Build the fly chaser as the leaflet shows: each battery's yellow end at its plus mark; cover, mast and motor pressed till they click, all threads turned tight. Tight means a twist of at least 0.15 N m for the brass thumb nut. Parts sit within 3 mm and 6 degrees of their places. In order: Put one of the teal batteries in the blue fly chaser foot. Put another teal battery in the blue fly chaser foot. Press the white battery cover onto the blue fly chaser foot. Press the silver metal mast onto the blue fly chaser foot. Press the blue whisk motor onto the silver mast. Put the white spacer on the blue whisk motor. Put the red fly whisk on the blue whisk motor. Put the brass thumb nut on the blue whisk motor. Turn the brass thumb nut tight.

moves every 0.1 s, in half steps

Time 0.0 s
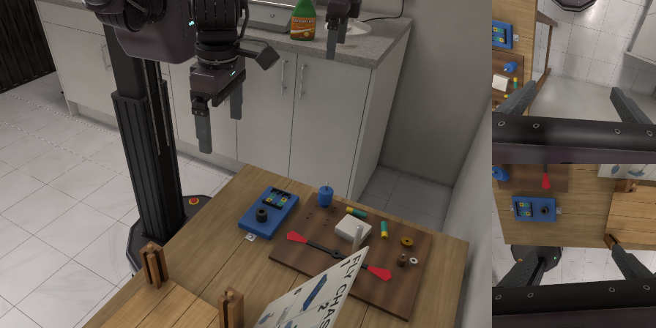C537 R490591395500600500460500408110e419508420 L558590493500600500540500591110e533510564

R498498504 L498498504
B500501498
B501504492
B503507485
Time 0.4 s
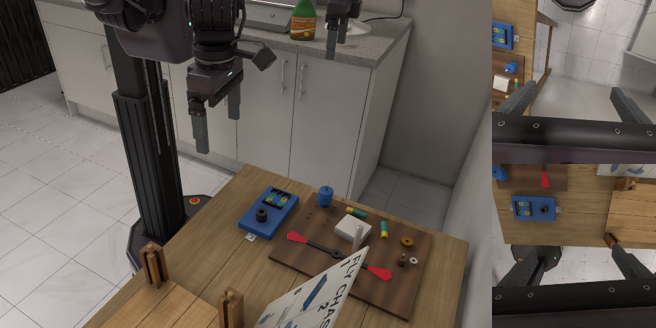C537 R488591395500600500458500409110e418508421 L558590492500600500542500591110e534510564

B505511477
B506515470
B508518462
B509521456
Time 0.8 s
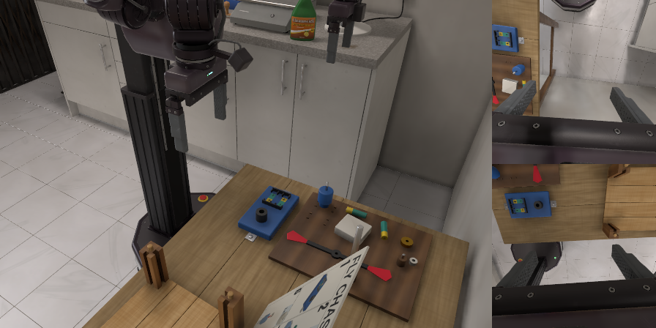C537 R479591396500600500449500414110e413508428 L559590485500600500551500586110e541510559

B511524449
B512527443
B513529438
B514531434
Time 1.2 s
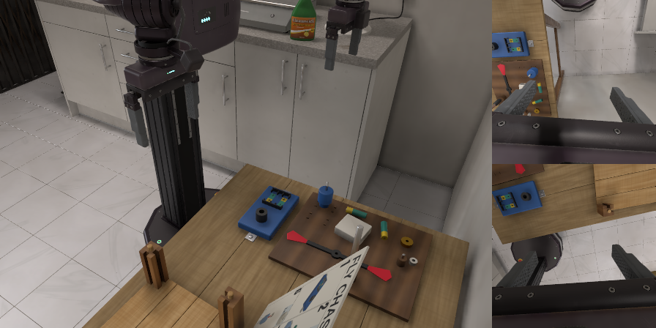C537 R464591399500600500435500424110e405508442 L558590472500600500565500576110e553510549

B515533430
B516535425
B517536423
B518537420
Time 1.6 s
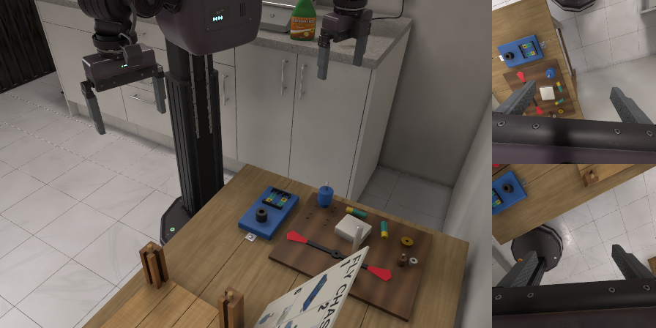C537 R445591408500600500419500442110e398508462 L553590457500600500581500558110e566510533

L501500503 B518538419
B518538419
B518538419
B518538418
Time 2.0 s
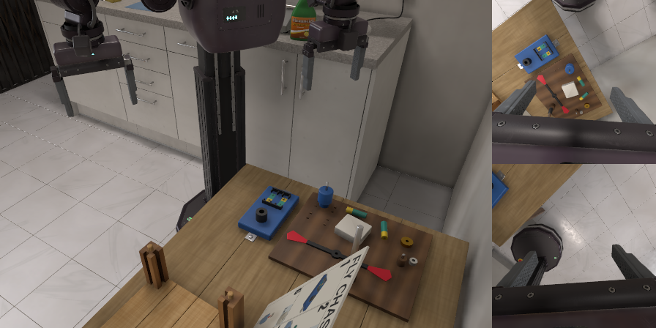C537 R428591421500600500407500464110e396508486 L545590442500600500593500536110e577510513

B518537420
B517536422
B517535425
B516534429
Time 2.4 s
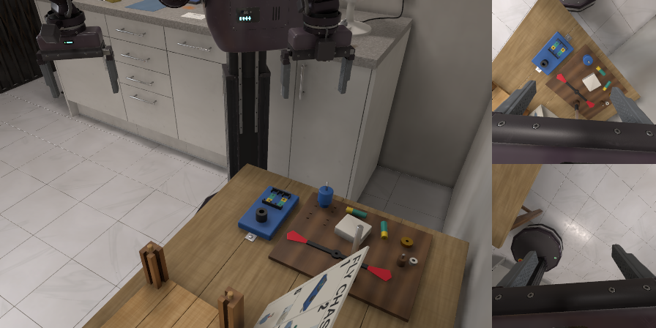C537 R415591438500600500401500487110e399508509 L534590430500600500599500513110e581510491

B514531433
B513529437
B512527443
B511524449
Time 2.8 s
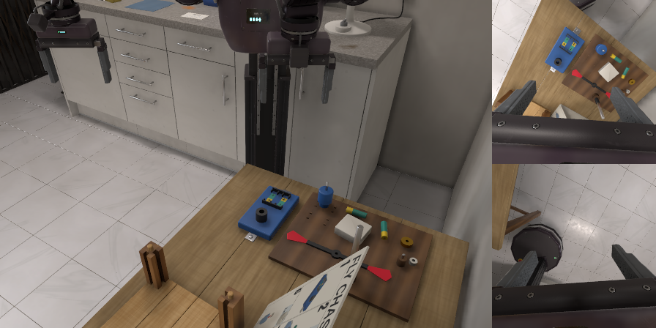C537 R408591453500600500400500506110e406508526 L523590423500600500600500494110e581510473

B509521455
B508519461
B506515468
B505512476
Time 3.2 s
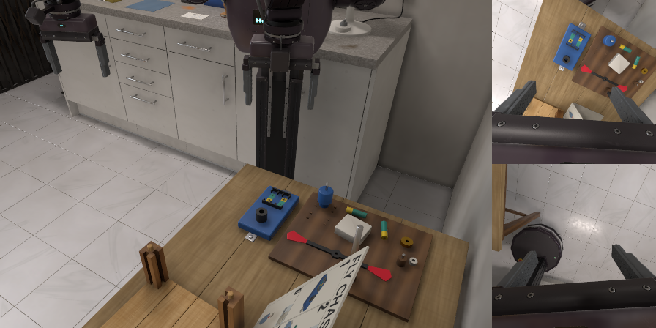C537 R405591462500600500401500517110e412508536 L516590419500600500599500483110e579510462

B503508484
B502504491
hold
hold
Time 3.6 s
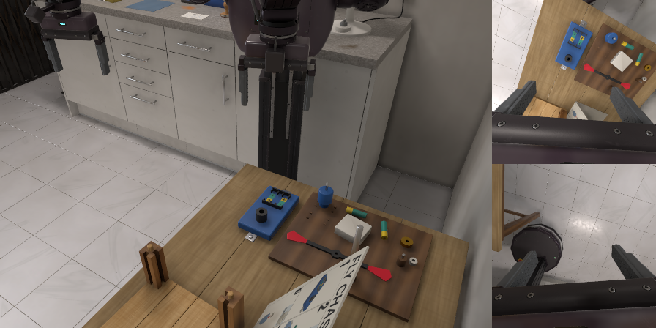C537 R404591464500600500402500519110e413508538 L515590419500600500598500481110e578510459

hold
hold
hold
L521520503500516500460
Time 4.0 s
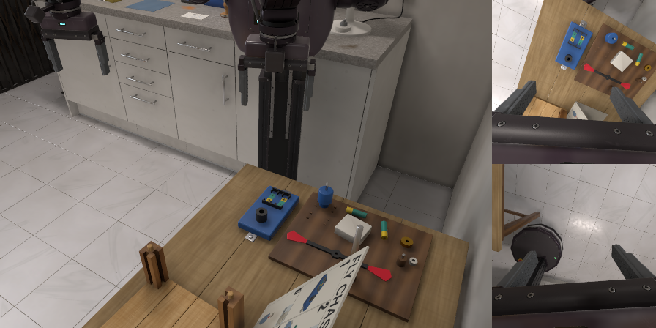C537 R404591464500600500402500519110e413508538 L515590419500600500598500481110e578510459

L538544503500536500460
L561570503500558500460
L578590505500576500500e556520490
L584598506500582500460e555522492
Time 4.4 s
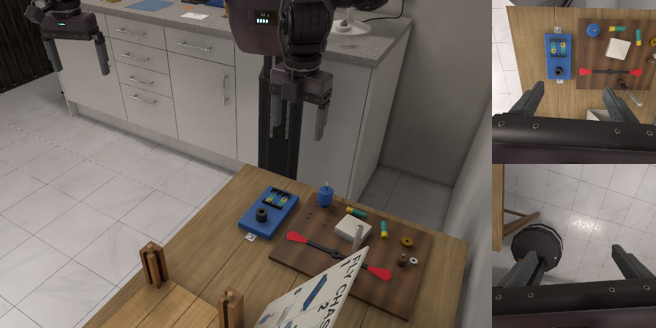C537 R404591464500600500402500519110e413508538 L529608419501600500577500436079e589513457

L584598506499584502460e559542484
L583600508500584500460e570568476
L583600508500584500465e571584477
L584600506500584500500e571588486
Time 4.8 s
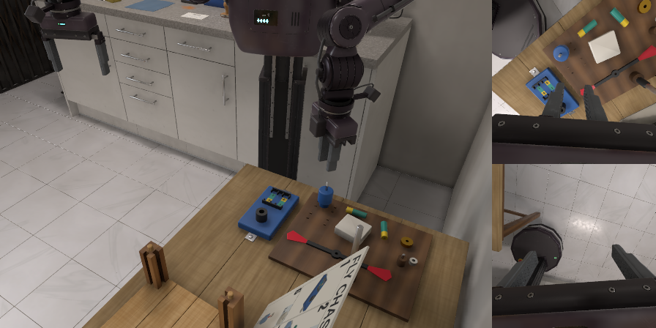C537 R404591464500600500402500519110e413508538 L547630420500600500523500403023e604527453

L585600504500584500500e562576497
L584598506500584500500e558576504
L580594506500582500500e554572509
L563572504500564500500e538554510
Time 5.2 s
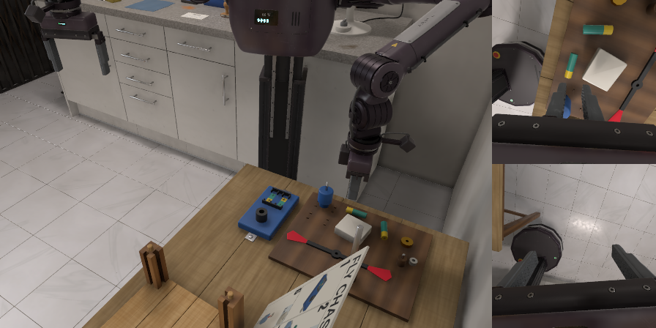C537 R404591464500600500402500519110e413508538 L564652421500600501463501407023e618544454

L540548504498542499500e525536508
L519522503498520499500
hold
hold
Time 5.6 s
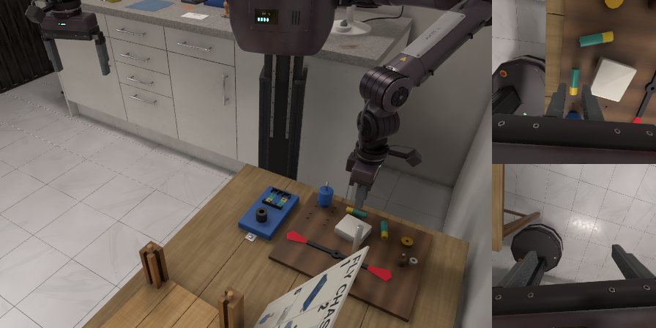C537 R404591464500600500402500519110e413507538 L568656421500600500450500413023e621548455

hold
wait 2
L504498502
L503498504
L503498504
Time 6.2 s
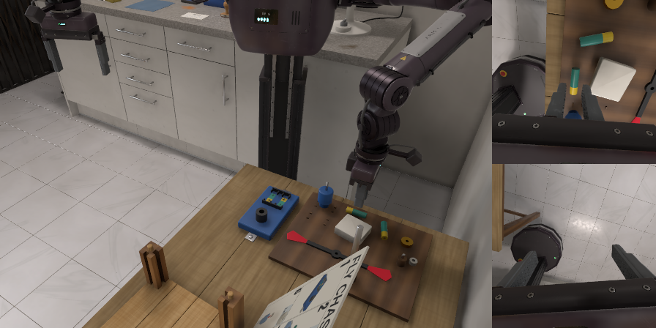C537 R404591464500600500402500519110e413507538 L568656421501600500451500413023e622548455

hold
hold
L497524501
L495548502
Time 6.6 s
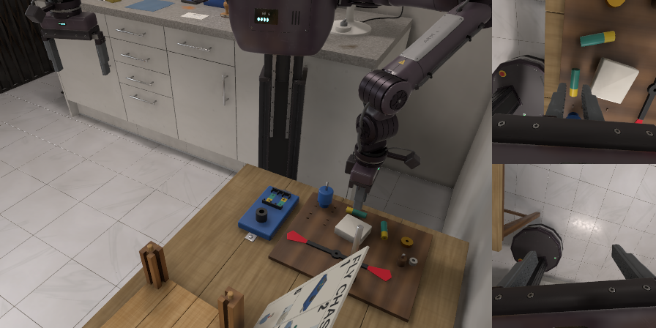C537 R404591464500600500402500519110e413507538 L568660421501600500451501413023e621549455

L497548501
L500536500
L501520503499500502500
hold
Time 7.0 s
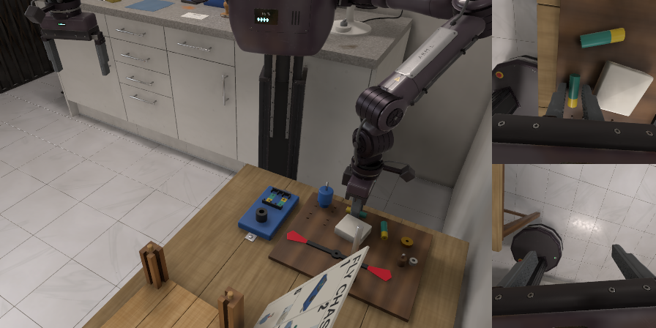C537 R404591464500600500402500519110e413507538 L567666421500600500451500413023e619554453

hold
hold
L502498501500500500478
hold
hold
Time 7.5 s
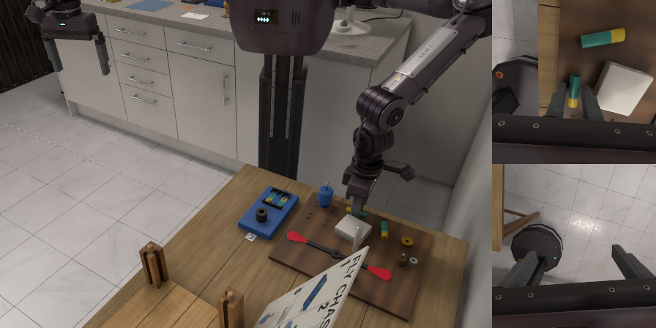C537 R404591464500600500402500519110e413507538 L567666421500600500450500413023e619554453

hold
hold
hold
L502492501
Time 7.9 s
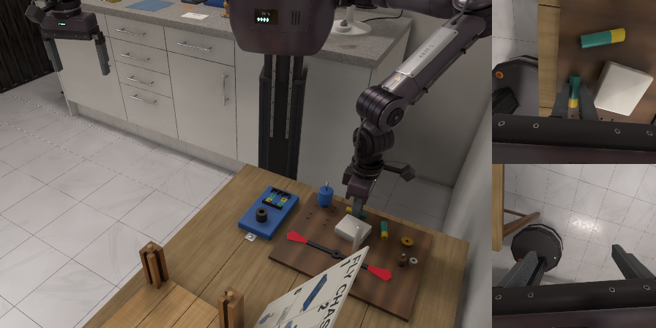C537 R404591464500600500402500519110e413507538 L567666421500600500450500413013e619554453

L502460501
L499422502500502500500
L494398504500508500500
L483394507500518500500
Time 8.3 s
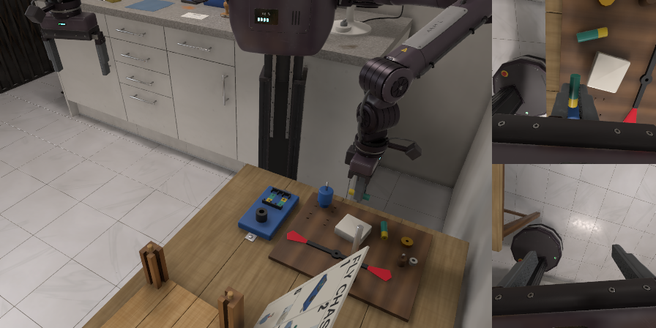C537 R404591464500600500402500519110e413507538 L566649421500600500447500416013e623547456

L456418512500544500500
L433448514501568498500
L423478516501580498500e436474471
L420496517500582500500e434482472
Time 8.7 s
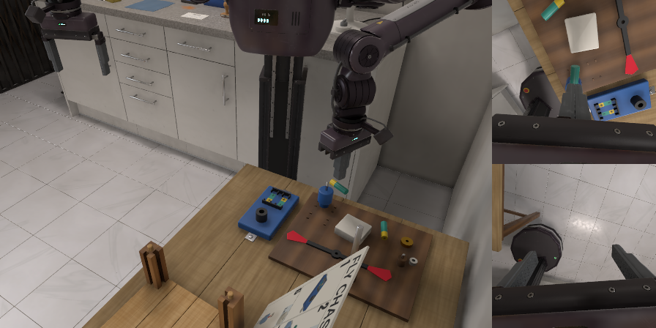C537 R404591464500600500402500519110e413508538 L552639424501600500412501453000e615540453

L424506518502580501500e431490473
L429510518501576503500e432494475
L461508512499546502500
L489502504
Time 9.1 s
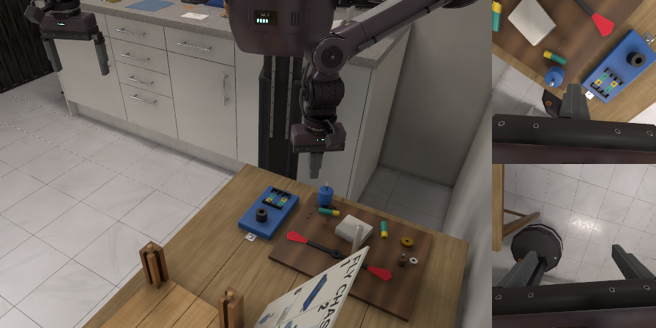C537 R404591464500600500402500519110e413508538 L539641427501600500400501496000e602538448

hold
L504498502500500500524
L506490501499512502500
L510478498501526503500
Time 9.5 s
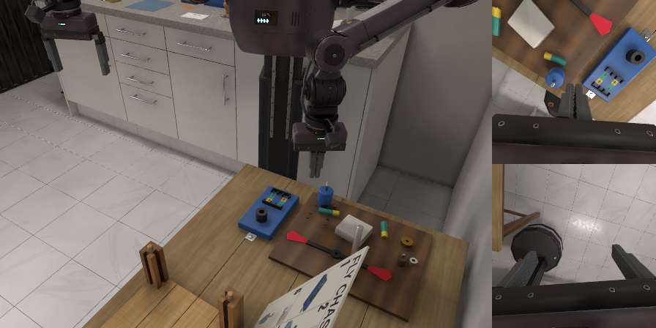C537 R404591464500600500402500519110e413508538 L540640427500600500400500499002e603538449

L515476496502546505500
L521480495500566509500
L524484492499574511500
L526488493497576510500
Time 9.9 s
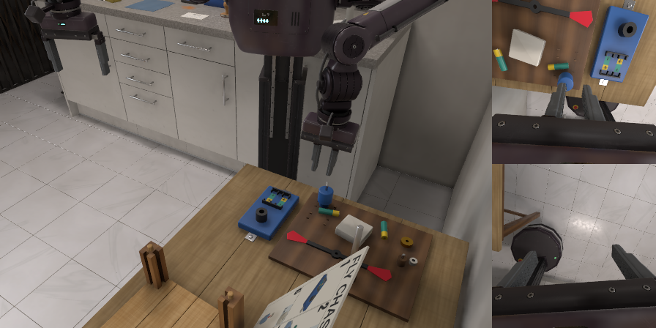C537 R404591464500600500402500519110e413508538 L544635425494600502413494550024e609534452

L523490494497576510500e527498513
L523492494497576510500e528504511
L522496491495576511500e530512511
L524500492492576512500e528512511
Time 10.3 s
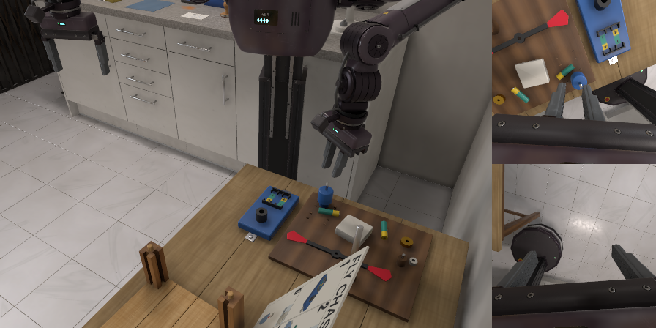C537 R404591464500600500402500519110e413508538 L549634423488599504456491589024e616535455

L523508494492576512500e524514510
L523516494490576511500e522524506
L523540494490574511500e520536501
L521562493490568511500e513548495
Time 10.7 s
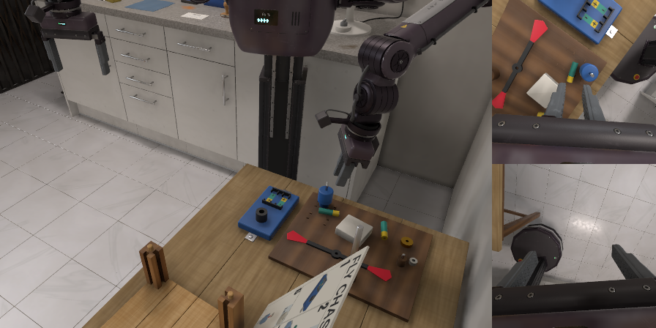C537 R404591464500600500402500519110e413508538 L553641421482598505511497599024e621540457

L515564496492546507500
L509552500496522504500
L504528502
hold
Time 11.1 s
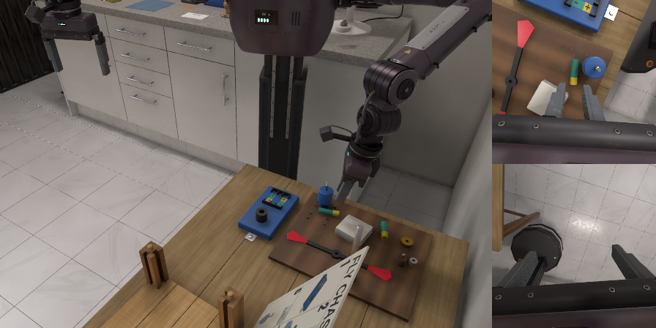C537 R404591464500600500402500519110e413508538 L555650420480598506527500596024e622546456

hold
hold
L499524502
L499550502
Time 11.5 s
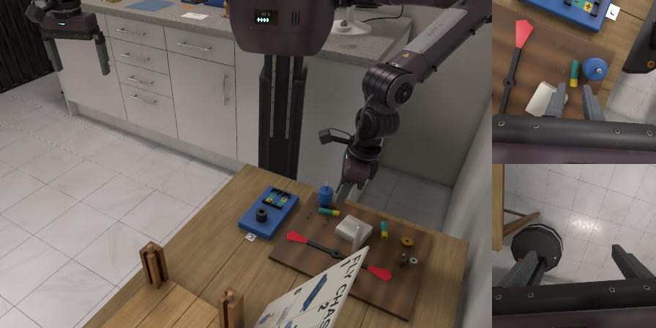C537 R404591464500600500402500519110e413508538 L554654421480598506527500596024e621547455

L501554503
L501546503
L501538503
L501530503
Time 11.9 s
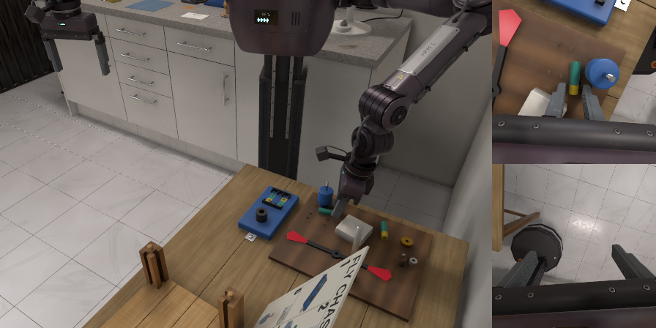C537 R404591464500600500402500519110e413508538 L554664421480598506527500596024e619553453

L502518501
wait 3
L501498503500500500476
hold
hold
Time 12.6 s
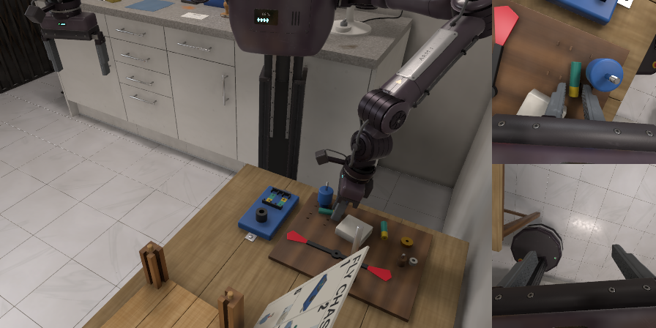C537 R404591464500600500402500519110e413508538 L554666421480598506527500596024e618554453

hold
hold
hold
hold
hold
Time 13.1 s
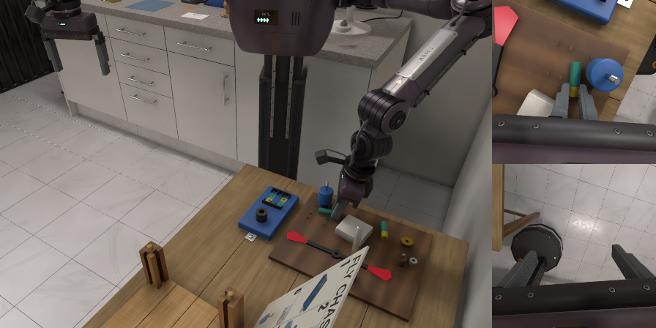C537 R404591464500600500402500519110e413508538 L554666421480598506527500596013e618554453

L497488496500496500500
L488468488500486500500
L478466478499466497500
L469482469500438496500
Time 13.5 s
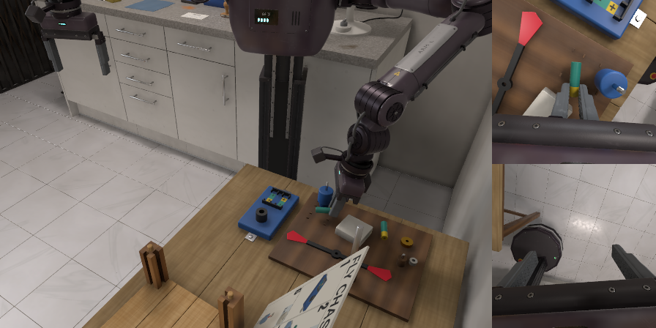C537 R404591464500600500402500519110e413508538 L551660417480598502508500600013e617553452

L463498466499420497500
L466508465497416501500
L473516473498432504500
L485526486498460504500
